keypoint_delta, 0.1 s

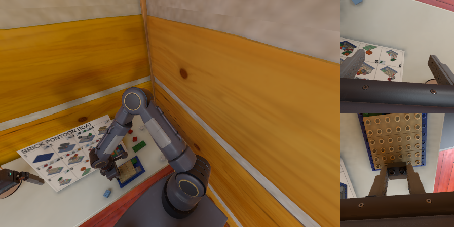R -304 710 195, 0 100 0, 57 0 -82, 30. L -537 493 63, 0 100 0, -74 0 -68, 110. Base. Camera 1524, 0 73 68, 100 0 0

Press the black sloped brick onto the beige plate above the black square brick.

R497510496503499492493499509 L500500500 B500500500
